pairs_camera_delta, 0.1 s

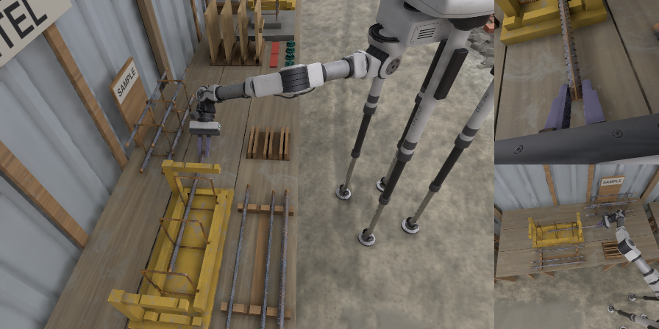R -168 -43 1194, -5 100 -2, -99 -5 13, 16. Base. Camera 873, -7 -66 -75

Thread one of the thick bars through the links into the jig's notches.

position x=-4 y=+27 z=-24 rotation rx=-0.3 ry=-0.1 rz=+0.0 grip=-16
